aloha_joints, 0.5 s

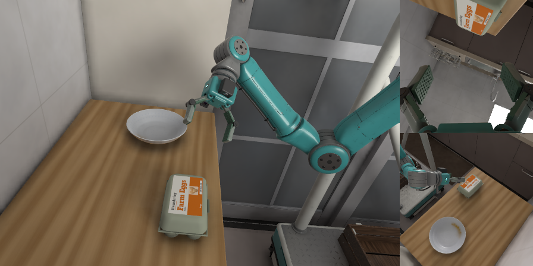R joints 14 21 110 61 -111 95, 859 61 188, 21 79 -58, -91 -6 -41, 96. Camera 915 577 528, -6 -83 -55, -99 -1 12
[0.237, 0.364, 1.915, 1.068, -1.940, 1.663, 1.00]

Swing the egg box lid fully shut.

done
